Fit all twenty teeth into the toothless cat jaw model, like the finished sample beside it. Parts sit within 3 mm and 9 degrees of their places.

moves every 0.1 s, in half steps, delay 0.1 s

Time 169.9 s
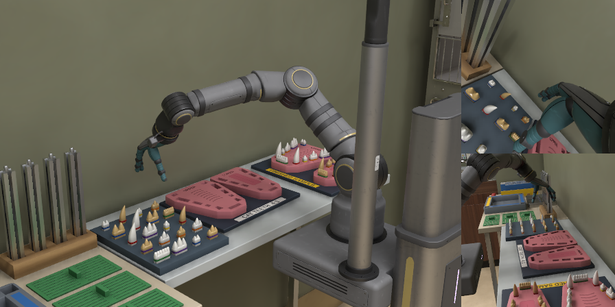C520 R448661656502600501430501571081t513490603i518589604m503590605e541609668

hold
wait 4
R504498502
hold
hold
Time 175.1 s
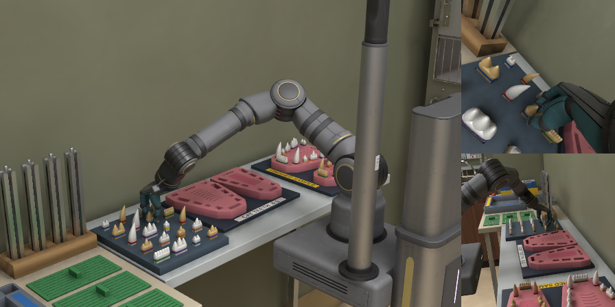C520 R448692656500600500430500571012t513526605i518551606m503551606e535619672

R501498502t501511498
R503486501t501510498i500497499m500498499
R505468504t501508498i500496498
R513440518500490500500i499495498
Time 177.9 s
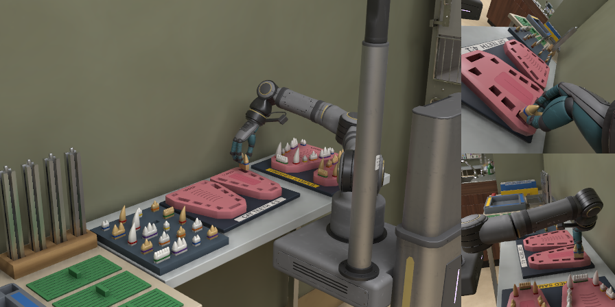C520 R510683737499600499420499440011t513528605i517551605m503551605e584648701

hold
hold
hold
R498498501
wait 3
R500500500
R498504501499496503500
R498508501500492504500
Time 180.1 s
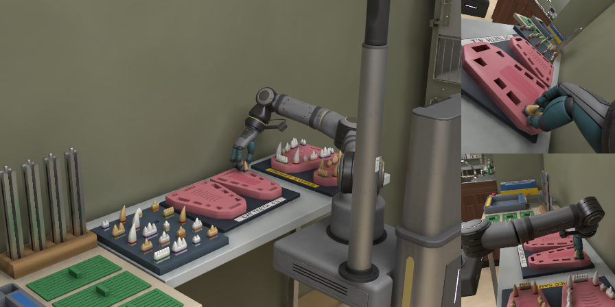C520 R510689737498600500423498436011t513528605i517551605m503551605e584652701

hold
hold
R498500501t500503499i500498499m500498499
Rt501500500i500499500m500499500
R498498501t500499500i500501500m500501500
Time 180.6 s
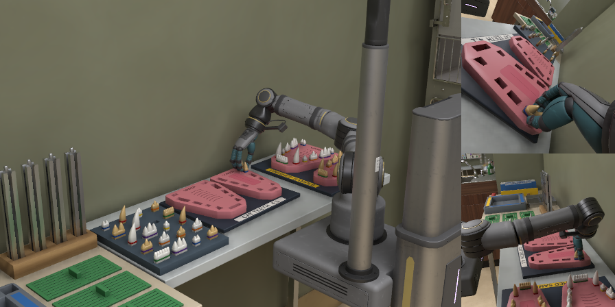C520 R510689737498600500423498436011t513527605i517551605m503551605e584652701

Rt500498500i500502500m500502500
R500496500t500498500i500503500m500503500
R500494500t500497500i500503500m500503500
R500484500t500492500i500508500m500508500
R500474500t500487500i500513500m500513500
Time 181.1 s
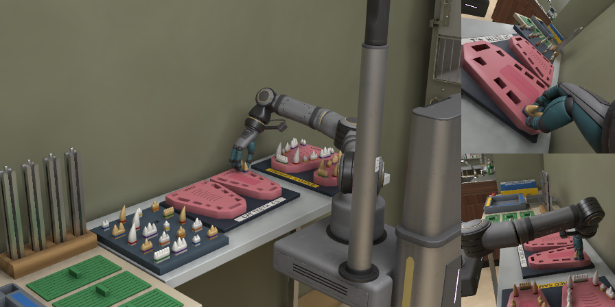C520 R510689737498600500423498436017t513525605i517554605m503554605e584652701

R499454498i500511500
R496442493500504500500
R483446478500512500500
R466462457500522500500e524488498
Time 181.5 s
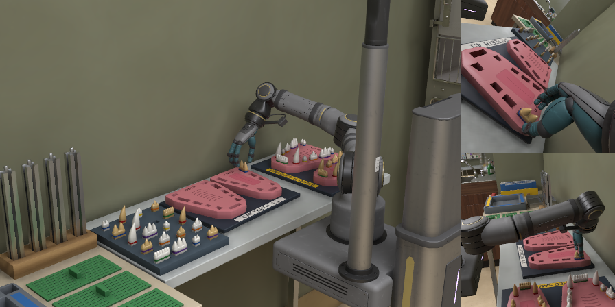C520 R510683737498600500423498437041t513513605i517566605m503566606e583649701

R442480427500536500500
R422490402500546500500
R405496379498552501500
R395498366498556501500e512466493
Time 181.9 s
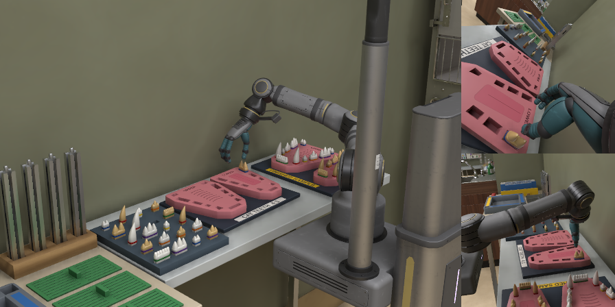C520 R503679728498600501414499449042t513512605i517567605m503567606e587647701

R390500358498556501500
R388500354498556501500
R388500354498556501500e444414484
R388500354498556501500e421402474
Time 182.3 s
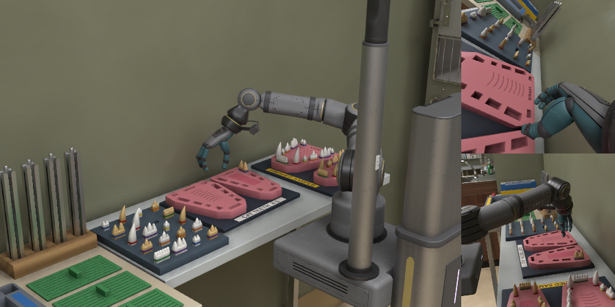C520 R486679708499600501403500476042t513512605i517567605m503567606e587640699

R388502354498558501500e399398461
R387500355499558503500e379400447
R387498355499558503500e364412433
R388498357499556503500e356430422
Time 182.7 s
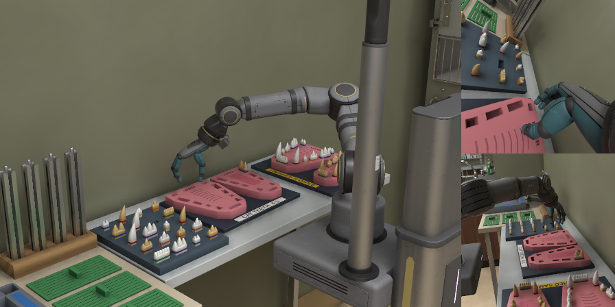C520 R469679687500600501400500506042t513512605i517567605m503567606e573625695

R388496357499556503500e348454412
R388496357499558503500e345478403
R388494357499558503500e346502393
R389494359499558503500e348524380
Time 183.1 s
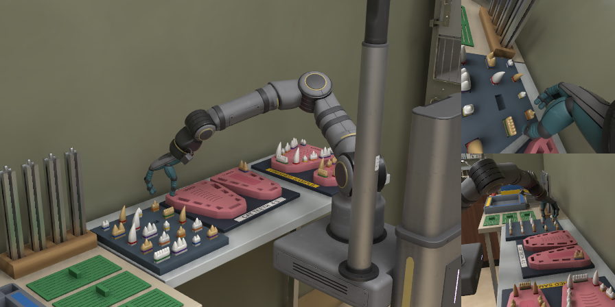C520 R452679665501600500406501534042t513512605i517567605m503567606e551616683

R396496368501556502500e360540373
R408498380501554502500e377550367
R430500406501544502500
R452500433500534500500
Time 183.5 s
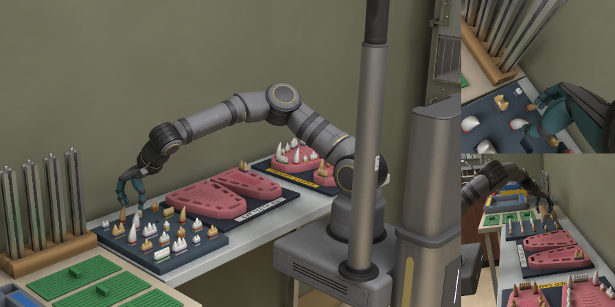C520 R435679645500600500420500560042t513512605i517567605m503567606e529621665

R474500462
hold
R496500493
hold
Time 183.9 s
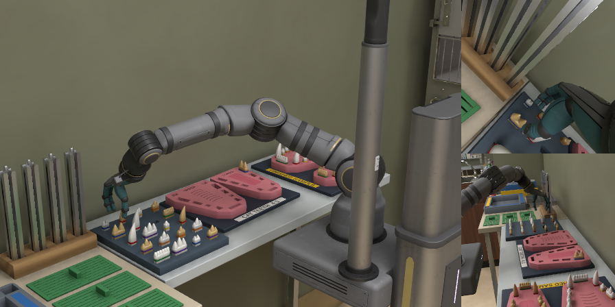C520 R429679636500600500430500571042t513512605i517567605m503567606e521626654

hold
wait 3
R502498503
hold
hold
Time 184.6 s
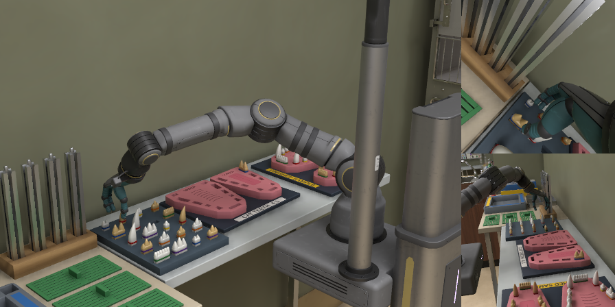C520 R429679636500600500430500571042t513512605i517567605m503567606e520626653

hold
R502524503501502502500t500504500i500497500m500497500
R502548503t500506500i500495500m500495500
R502568503t500506500m500495500
R501570502t500505500i500495500m500494500
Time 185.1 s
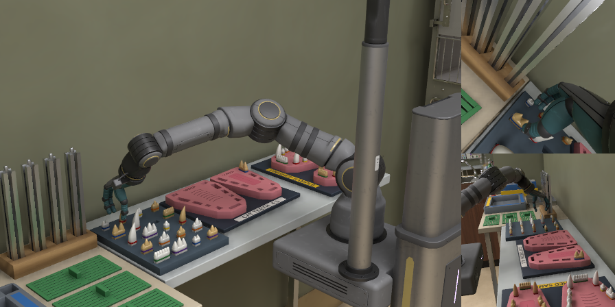C520 R429681637500600500430500572038t513514605i517565605m503565606e520627654

R501554502t500505500i500495500m500494500
R501536502t500505500i500495500m500494500
Rt500505500i500495500m500494500
R501508502t499505500i500495500m500494500
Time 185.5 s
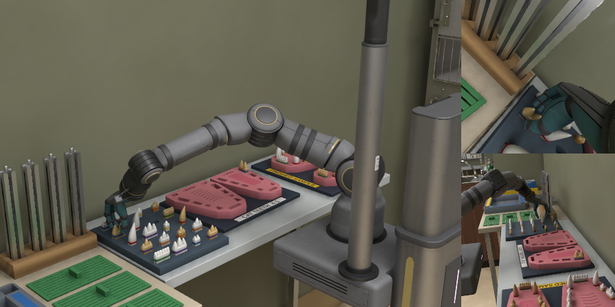C520 R429691637500600500431499572025t513520605i517559605m503558606e519630654

Rt499505500i500495500m500494500
Rt500506500i500495500m500494500
Rt500506500i500494500m500494500
Rt500501500i500494500m500499500
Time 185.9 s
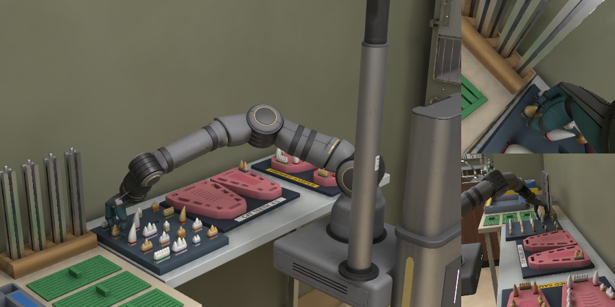C520 R429692637500600501431499572014t513525605i517553605m503551606e519630654

Ri500494500
Rt500507498i500498499m500496498
R503496501t501512497i500497498m500495498
R503486501i500497498e500500504
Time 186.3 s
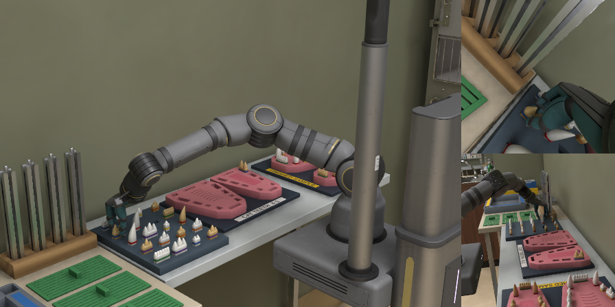C520 R429692637499600501431499572012t512525605i517549606m503550606e519630654

R503468501i500496498
R505440509500496500500i500495498
R512418516500488500500
R527400535500474500500
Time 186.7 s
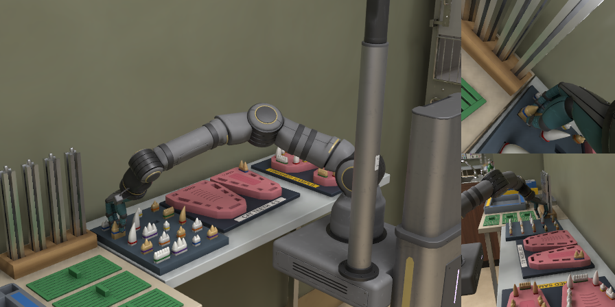C520 R429688637500600500430499572011t513527605i518550605m503550606e519629655

R546396559500458500500e574434577
R565410585500444500500e601434603
R581432604500436500500e622448619
R590458617500430500500e634468621
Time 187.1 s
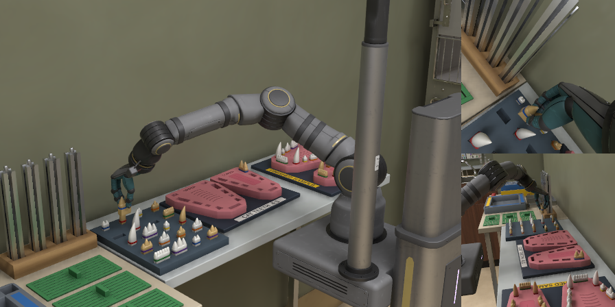C520 R434674644499600500419499559011t513527605i518550605m503550606e529620664

R596480622499428498500e637494617
R599492623499428498500e636520611
R600496625500428500500e630546605
R598496626498428501500e624568595
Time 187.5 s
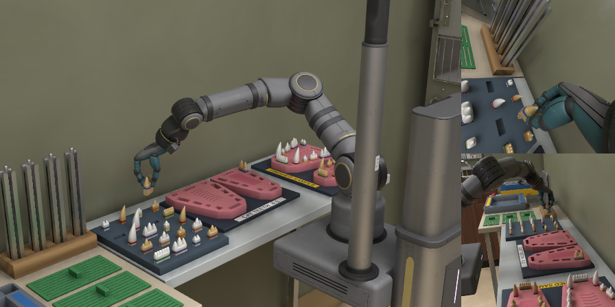C520 R448669661500600500403500526011t513527605i518550605m503550606e549616682

R597496629498426501500e610586582
R597496629498426501500e595598568
R596498627498426501500e578596552
R596500627498426501500e559590538
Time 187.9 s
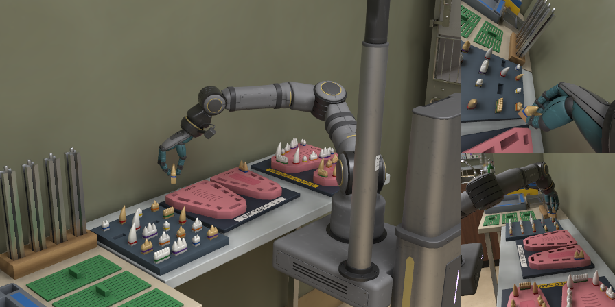C520 R463669680500600500401500488011t513527605i518550605m503550606e566627695

R598504626500426500500e538578526
R598516626500426500500e520568519
R597532624499426498500e503562512
R592556616497428499500
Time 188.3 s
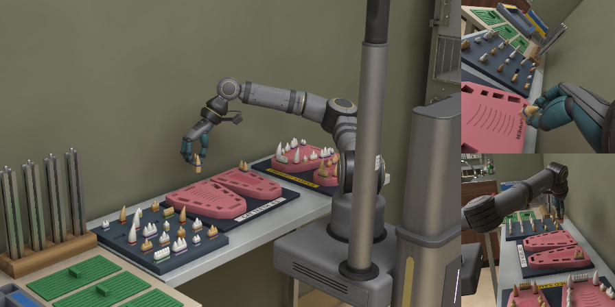C520 R478669699500600501412500452011t513527605i518550605m503550606e574640700

R582574603497432499500
R565576580499444498500
R546564556499458498500
R528542532499474498500
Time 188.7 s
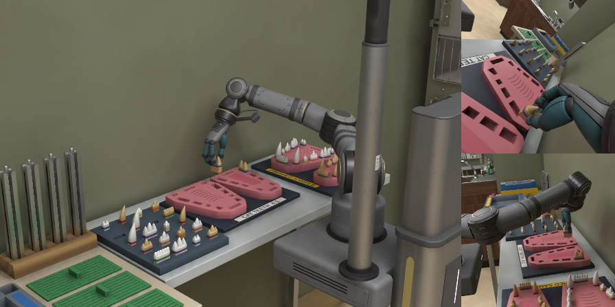C520 R490677715499600500434499425011t513527605i518550605m503550606e573647701

R513522515
hold
hold
hold
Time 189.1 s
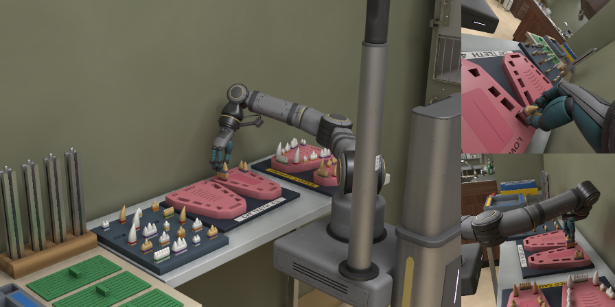C520 R494683719499600499443499418011t513527605i518550605m503550606e571649701

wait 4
R499500498
hold
hold
hold
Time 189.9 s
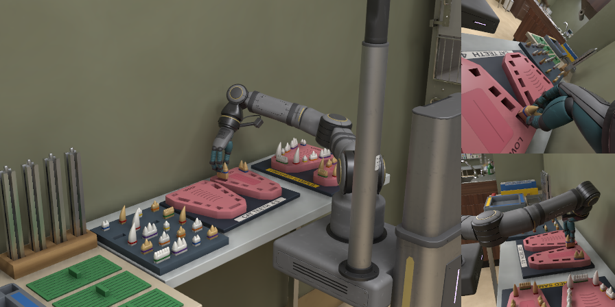C520 R494683719500600499443499418011t513527605i518550605m503550606e571649701

hold
R500500500503496501500
R498502501505492501500
R496506500508490502500
R496508500
R497512499
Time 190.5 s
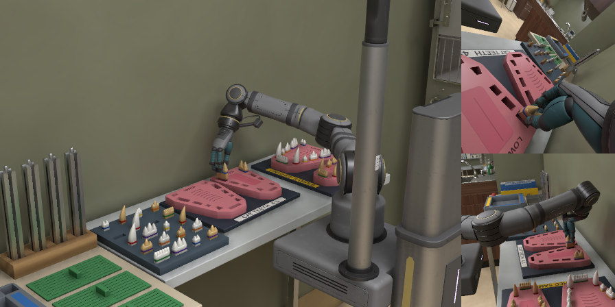C520 R494683719499600501446501416011t513527605i518550605m503550606e571649701

R500512500503498501500
R501514502t499510497
R501514502
R500514500
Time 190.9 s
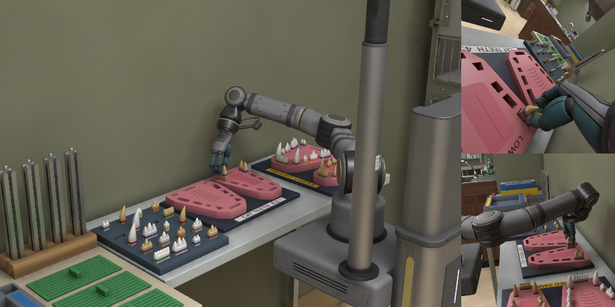C520 R493685719499600503447502415011t513527605i518550605m503550606e571650701

R500514500
R500514500
R500514500
R500512500
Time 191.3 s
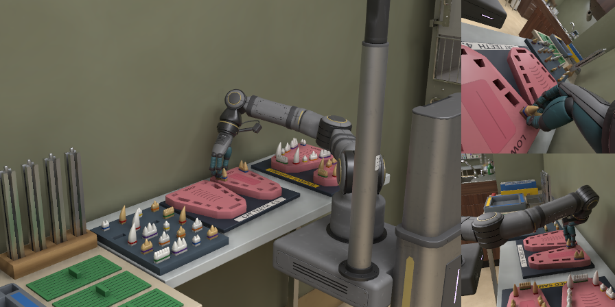C520 R493687719499600504447502415011t512527605i518550605m503550606e571651701

hold
hold
hold
Rt500508498i500496499m501497499
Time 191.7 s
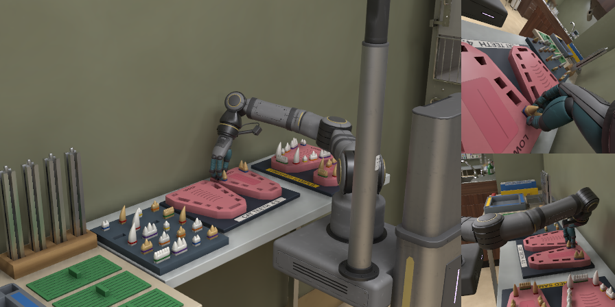C520 R493689719499600504447502415010t512527605i518550605m503550606e571651701

R500498500t500503500i500499500m500499500
Rt500499500i500501500m500501500
R500496500t500499500i500501500
R500496500t500498500i500502500m500502500
R500494500t500498500i500503500m500503500
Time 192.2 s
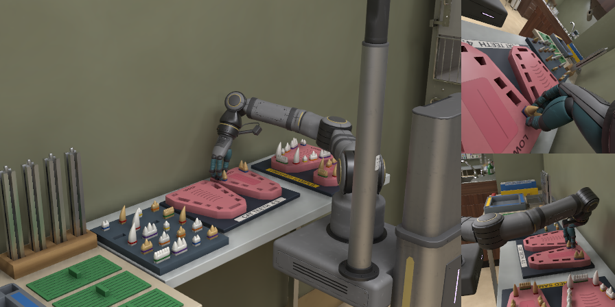C520 R493689719499600504447502415013t513525605i518551605m503551606e571651701

R500486500t500495500i500506500m500507500e496504500
R500474500t500491499i500511500m500511499e499494498
R499450494500504500500t500489499i500512500m500512499e496486500
R494430485500512500500t500492499e506470499
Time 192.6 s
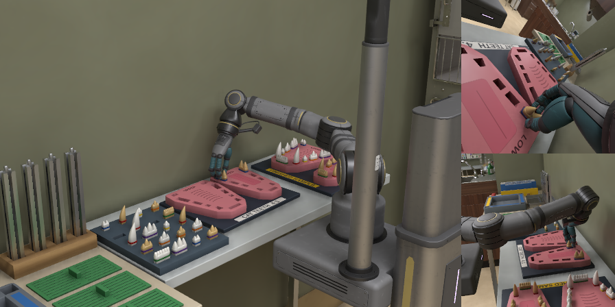C520 R493687719499600504447502415024t512521605i518557605m503557606e571651701

R483430466498526501500i500504500e516472500
R473444444498542501500e535476501
R463468420498556501500
R457482398498566501500
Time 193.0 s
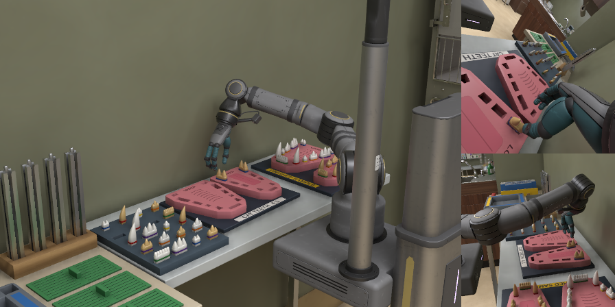C520 R491678715499600504439502421040t512513604i518565605m503565605e573647701

R458494383497572502500
R461498377497574502500e551458492
R467500374497574502500e539444487
R473500373497574502500e526426481
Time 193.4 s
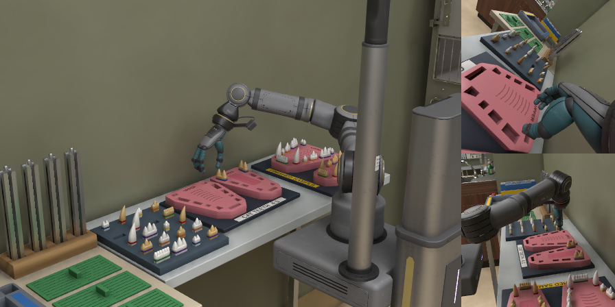C520 R485675700500600504415502447040t512513604i518566605m503566605e581643701

R479500371497574502500e514406471
R486500372498574504500
R495502371496574505500
R502502372495574503500
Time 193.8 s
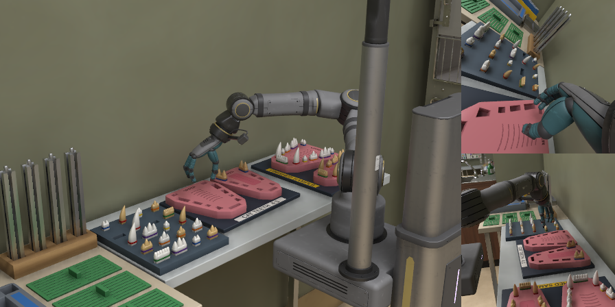C520 R481675680501600503401501484040t512513604i518566605m503566605e583630697

R508502370495574503500e458382423
R514502372497574502500
R518500372497574502500
R525500375497574502500
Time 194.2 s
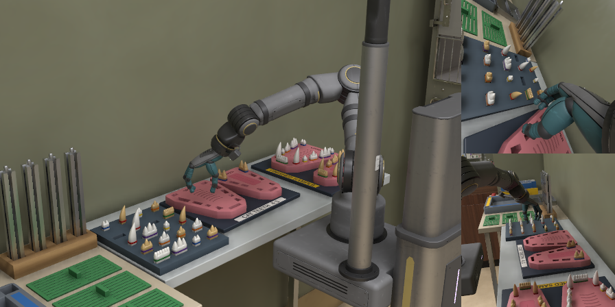C520 R481676661501600502402500522040t512513604i518566605m503566605e578611686

R529504382497574502500
R531510394498570501500
R526514418499558503500
R520516442499542503500
